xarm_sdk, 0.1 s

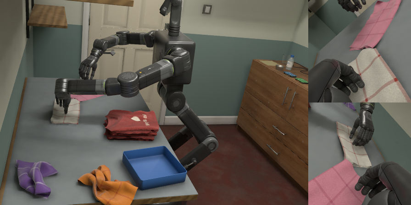R 457 -121 88, 10 14 -99, 57 80 17, 38, tips 15 20 124, 21 73 125, 4 73 126, -12 73 122, -27 75 109. L 585 163 21, 0 -18 -98, 2 98 -18, 39, tips 15 -19 124, 21 -73 126, 4 -74 126, -12 -74 122, -28 -76 110. Base. Camera 586 1742 784, -26 -88 -40, -96 23 13
right.set_servo_cartesian([456.8, -120.6, 87.9, 170.1, -0.2, 144.8])
right.set_gripper_position(337)
right.move_thumb(15.1, 20.1, 124.1)
right.move_index(20.8, 73.0, 125.2)
right.move_middle(3.5, 73.3, 125.6)
right.move_ring(-12.2, 73.4, 121.6)
right.move_little(-27.4, 75.4, 109.5)
left.set_servo_cartesian([584.9, 163.3, 21.2, -169.4, 0.0, 179.0])
left.set_gripper_position(348)
left.move_thumb(14.9, -19.2, 124.5)
left.move_index(20.9, -73.4, 125.6)
left.move_middle(3.8, -73.8, 125.7)
left.move_ring(-12.4, -73.7, 121.6)
left.move_little(-27.9, -75.7, 109.5)
base.move(0.0, 0.0, 0.0)

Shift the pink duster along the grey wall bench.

right.set_servo_cartesian([457.0, -120.7, 87.9, 170.1, -0.2, 144.8])
right.move_thumb(14.9, 19.3, 124.0)
right.move_index(20.8, 72.9, 125.3)
right.move_middle(3.5, 73.3, 125.5)
right.move_ring(-12.5, 72.6, 121.6)
right.move_little(-27.7, 75.2, 109.8)
left.set_servo_cartesian([584.9, 160.9, 21.0, -169.2, -0.1, 178.9])
left.set_gripper_position(333)
left.move_thumb(15.0, -21.1, 124.4)
left.move_index(20.9, -73.5, 125.6)
left.move_middle(3.9, -73.8, 125.7)
left.move_ring(-12.4, -73.8, 121.5)
left.move_little(-27.9, -75.9, 109.5)
base.move(0.0, 0.2, 0.0)
